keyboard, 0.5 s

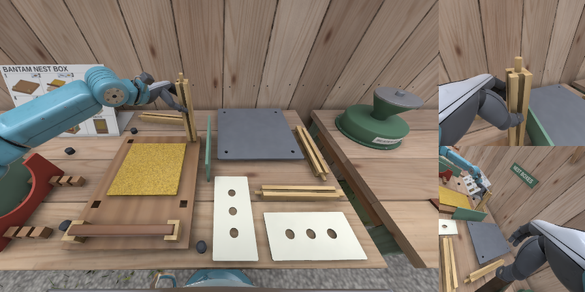R 399 121 200, -13 97 21, -55 -25 80, 59, tips 15 10 124, 23 84 125, 7 84 125. L -117 289 447, 67 74 8, 4 7 -100, 27, tips 15 -26 124, 24 -68 125, 7 -68 125. Base. Head 0 48. Camera 493, 0 74 67, 100 0 0

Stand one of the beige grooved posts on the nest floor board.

L> d1 f18 s1 x15
